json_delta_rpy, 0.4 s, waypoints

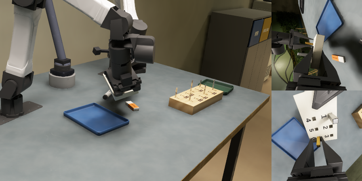R 319 -107 98, -5 38 -92, 65 72 26, 26. L 264 -37 108, 39 -82 -41, -6 42 -90, 20. Camera 793 -942 459, -42 84 -35, 87 48 10

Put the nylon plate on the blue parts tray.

{"right": {"position": {"x": 26.3, "y": -31.3, "z": 48.3}, "rotation": {"roll": -0.1, "pitch": -5.4, "yaw": -0.3}}, "left": {"position": {"x": -1.3, "y": -1.5, "z": 0.0}, "rotation": {"roll": -0.1, "pitch": 0.4, "yaw": -0.1}, "grip": 0.13}}
